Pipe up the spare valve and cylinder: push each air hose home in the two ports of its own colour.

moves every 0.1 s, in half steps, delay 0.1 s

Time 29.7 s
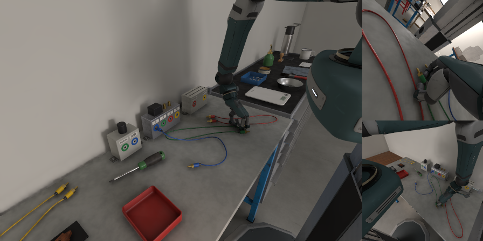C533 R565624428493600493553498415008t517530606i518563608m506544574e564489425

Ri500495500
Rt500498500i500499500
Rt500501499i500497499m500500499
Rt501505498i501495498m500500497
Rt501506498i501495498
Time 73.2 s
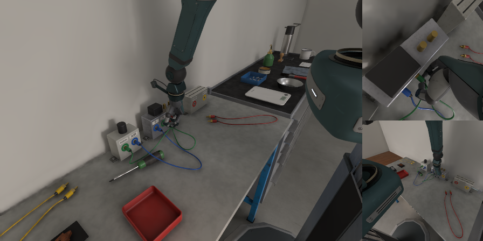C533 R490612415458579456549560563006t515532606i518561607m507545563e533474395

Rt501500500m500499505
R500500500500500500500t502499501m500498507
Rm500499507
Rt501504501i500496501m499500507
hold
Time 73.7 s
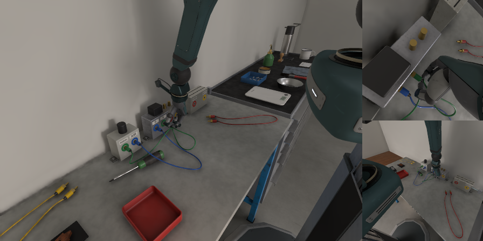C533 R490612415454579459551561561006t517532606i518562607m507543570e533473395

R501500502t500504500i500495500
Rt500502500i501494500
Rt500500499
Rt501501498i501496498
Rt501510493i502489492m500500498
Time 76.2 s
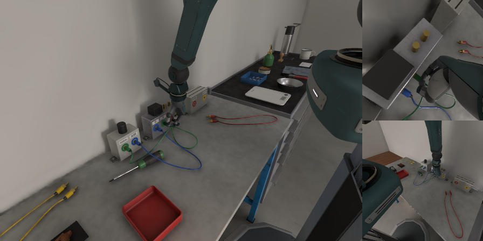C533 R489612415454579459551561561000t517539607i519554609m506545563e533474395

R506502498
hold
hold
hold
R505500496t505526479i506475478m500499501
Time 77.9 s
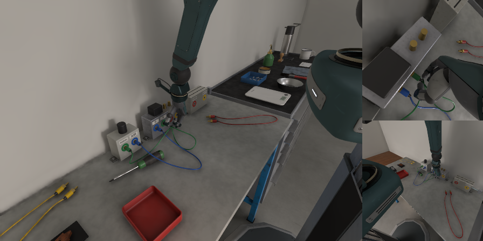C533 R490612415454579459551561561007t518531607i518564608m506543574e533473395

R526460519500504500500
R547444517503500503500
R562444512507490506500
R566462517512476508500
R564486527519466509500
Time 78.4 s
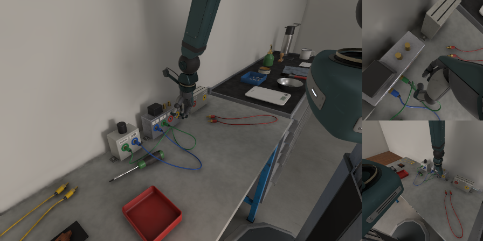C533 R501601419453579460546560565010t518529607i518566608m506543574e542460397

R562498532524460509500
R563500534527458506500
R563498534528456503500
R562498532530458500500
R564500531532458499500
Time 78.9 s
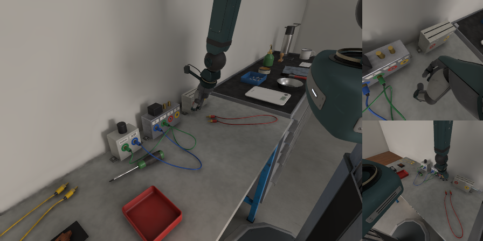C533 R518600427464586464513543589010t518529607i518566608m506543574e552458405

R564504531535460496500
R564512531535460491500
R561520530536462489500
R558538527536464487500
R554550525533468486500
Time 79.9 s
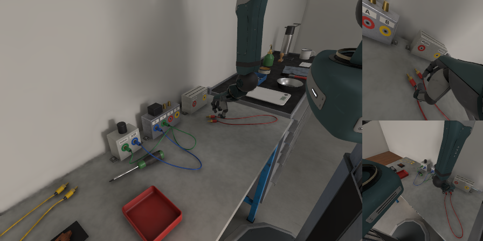C533 R544614441491600499463497593010t518529607i518566608m506543574e561474420

hold
R494514496500498500500
R486530493500496500500
R487536495500496500500
R490534498
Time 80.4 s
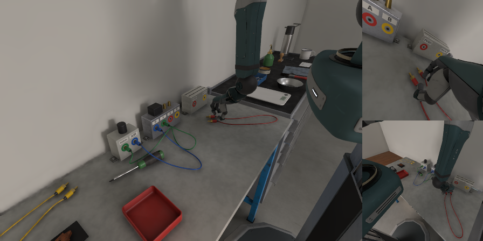C533 R543618440491600499461497592010t518529607i518566608m506543574e559479421

R495532498
R498526496
R499514498
hold
hold
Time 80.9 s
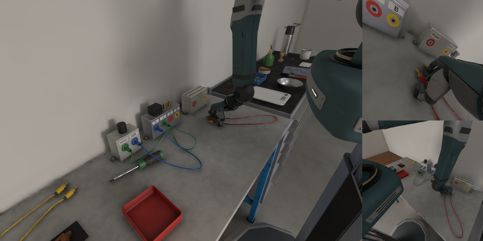C533 R542624440491600499461497592010t517529606i518566608m506543574e558485421

R500502500
Rt500505500i500495500
hold
Ri500495500
Ri501495500
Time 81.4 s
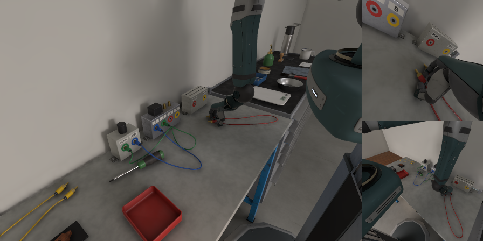C533 R542624440491600499461497592005t517533606i518562608m506543574e558485421

R500502500t500498500i500499499
Rt500500499i500497498m500500498
Rt501503498i501496497m500500497
Rm500500497
Rt501505499i501495499m500500497
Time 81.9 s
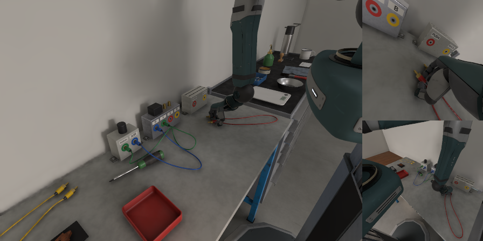C533 R542624440491600499461497592003t518533605i518559607m506543572e558485421

Rm500500497
Rm500500497
Rt500505498i500495498m500500497
Rm500500497
Ri501494498m500500497
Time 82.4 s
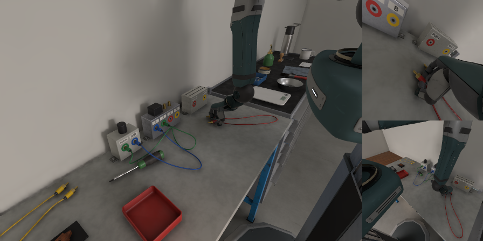C533 R542624440491600499461497592002t518534605i518559608m506544567e558485421

hold
Rt501505498m500501498
hold
hold
R499480498t502511495i502490494
R497458499498502501500t502518490i503483489m500500501
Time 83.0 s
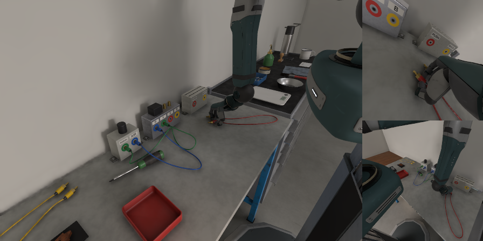C533 R542624440491600499461497592002t518534606i518558608m506545564e558483421

R491438493492508506500t503521488i504481487m500501500
R483428486484514509500t503521488i504480487m500500499
R473426479477522512500m500500499
R467430473471530513500m500500499
R463446470467534514500
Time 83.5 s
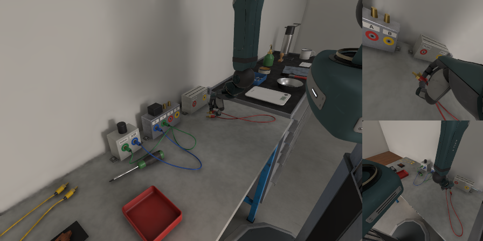C533 R537606436482598488473507596000t516536605i519558608m506545563e558463413

R460464467466538512500
R456480464465540511500
R454492465466540508500
R454500463467540505500
R456504463468542503500
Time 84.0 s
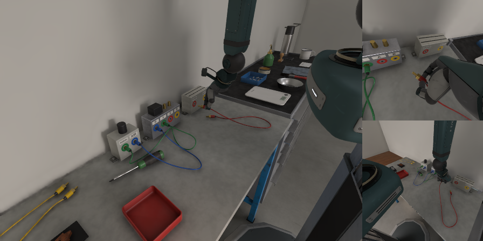C533 R525599426465588468506536593000t516536605i518558608m506545563e553456405

R456510463470542500500
R456518463472542497500
R456534463474542496500
R453546468478540494500
R449546487484530494500
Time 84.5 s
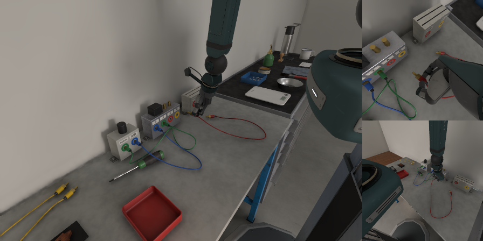C533 R513604416452579463540558571000t516536605i518558608m506545563e542462399

R446538510489520496500
R451528523495510498500
R462518527
R479508518
R494500507
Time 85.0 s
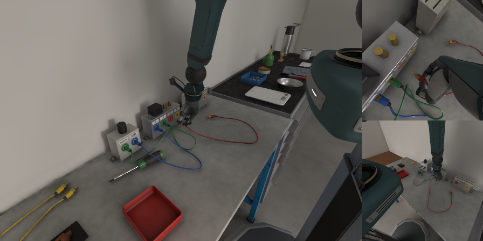C533 R500612419450578464551561561000t516536605i518558608m506545563e537471399

hold
Rt506520488
R499500503
R494502507498496496500
R490502511494494492500
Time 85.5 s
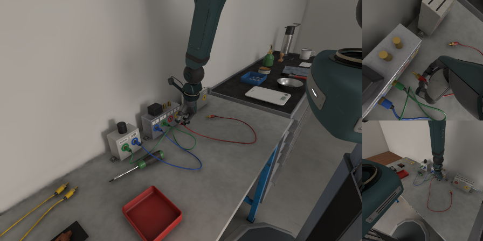C533 R500612420450579464550561561000t518536605i518558608m506545563e537471400

R488502512495496493500
R488500512
R488498512500498500500
R488498512
R488500512
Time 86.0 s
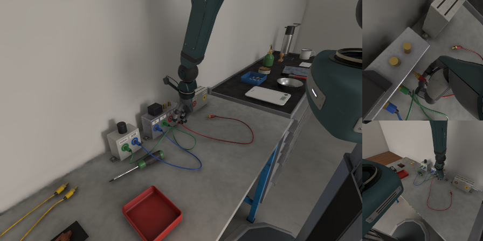C533 R497613423454579460551560562000t518536605i518558608m506545563e537474400

R489500509
R491500508
hold
hold
hold
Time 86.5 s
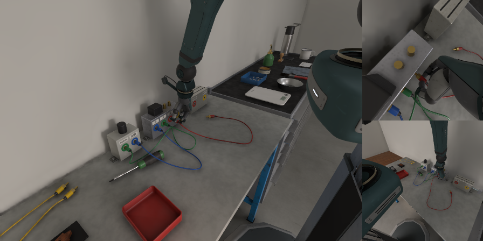C533 R496613424454579460551560561000t517536605i518558608m506545563e537474400

R501498497
R512498488501502502500
R524498479502504504500
R525498476505506507500
R517498484
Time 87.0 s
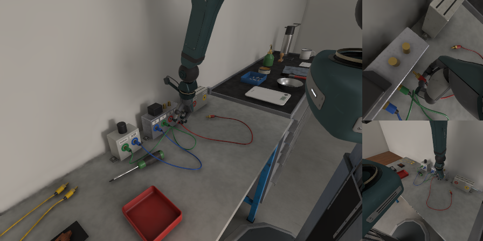C533 R499612421452579462551561561000t518536605i518558608m506545563e537471400

R506500493501502502500
hold
hold
R497502503502488499500
R493504509504478498500
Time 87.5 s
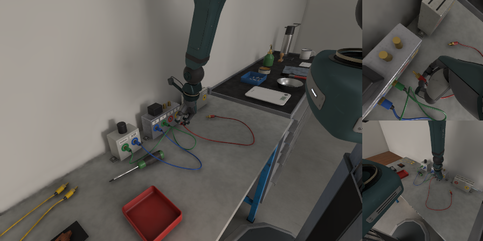C533 R500612419450579463550561562000t518536605i518558608m506545563e537471399

R488502514502482499500
R486500513502490499500
R485500511
R486500513
R488500512
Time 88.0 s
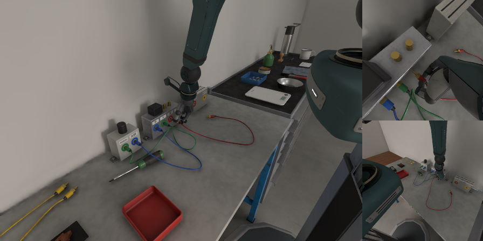C533 R497613422455579459543559568000t518536605i518558608m506545563e537473400

R488500512
hold
hold
hold
R492498506t505525484i506476481
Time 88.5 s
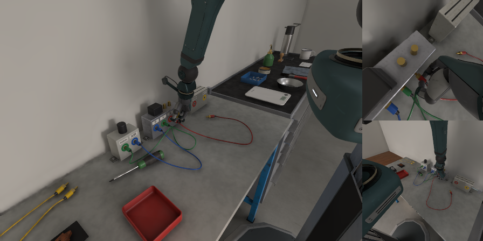C533 R495613424455579459543559568000t518536605i518558608m506545563e537474401

R488498507t505526483i506475479
R485498511i507474479
R485498511
R487496510501500502500
hold
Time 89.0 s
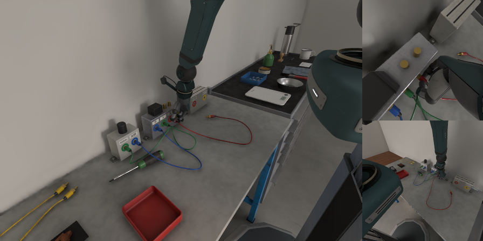C533 R494613425455579459543559568000t516537605i518558608m506545563e537475401

hold
R492498506t503514493i503485491
R493498505t501500500i500499500
R495498504t500498500i500501500
R498500501500500500500t500497500i499503500
R505500496497504497500i500502499
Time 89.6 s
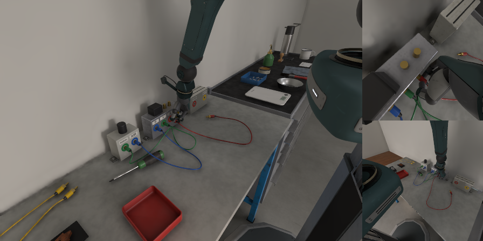C533 R494613425454579460543559568003t516535605i518560609m506545563e537475401

R512498493496508495500t500498500i500501499
R516496491493510494500t501500500
R518496490493510494500t500501500
hold
R504500498t501500500i500501500m500499503
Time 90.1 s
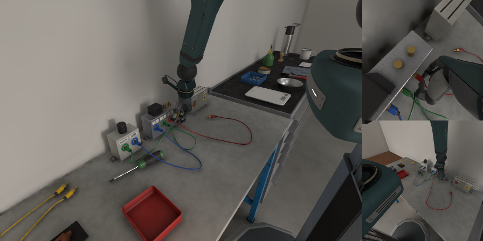C533 R497612423455579460550560562005t516533605i518562608m506545563e537473400

Rt501499500m500499507
Rt501498501m500498507
Rt501504501i501495500m500500508
Rt501504501
R503500501i500495500
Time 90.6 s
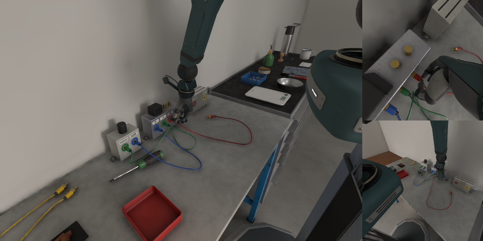C533 R497612423455579459551560562002t517534606i518560608m506543572e537473401

Rt500502500i500495500m500500501
R501500502t500497500i501495500
Ri500499499
R498498501t501510494i502491494m500500499
R494498502t503520488i504483487m500500497
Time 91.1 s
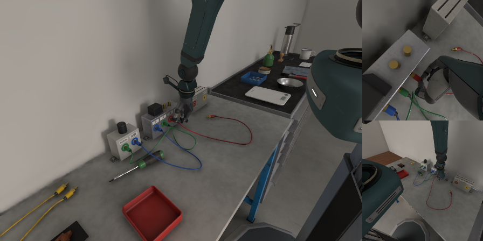C533 R498612423455579459551560562000t518534606i519555608m506544574e538473401

R491496504500500500500t504527480i506476480
R486496508i506476479m500500497
R483496512t504528478i506474478m500500497
R479494516m500500497
R477494518i507474477m500500497
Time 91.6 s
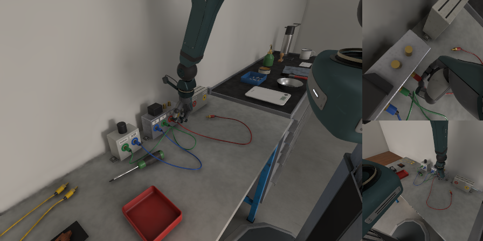C533 R497612423455580459551560561000t518536607i519556608m507544569e537474401

R477496518
R477496518i507473476m500500497
hold
Rm500500497
R486498513
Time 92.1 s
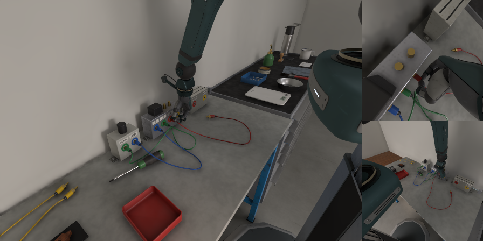C533 R496612424456580459551560561000t517537607i518556609m507544565e537474401

R493500505
R500504500m500501499
R505506496
hold
R505504496t505529477i508471475
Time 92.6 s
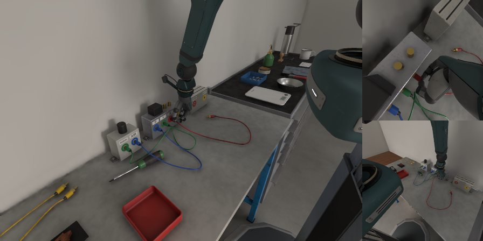C533 R496612424455579460550560562000t518537607i518556609m507545563e537473400

hold
hold
Rt504526479i507474478
Rt502515490i504486489m500499505
Rt499500498i500501497m500500506
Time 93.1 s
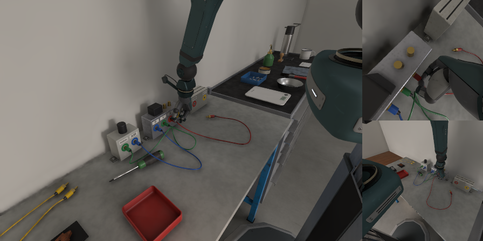C533 R496612424455579460550560562000t518537607i518555609m507545563e537473400

Rt499494500i499508499m500499506
Rt499493500i499509500m500500503
Rt499492501m500500502
Rt500497500i500502500m500500502
Rt500500499m500500504
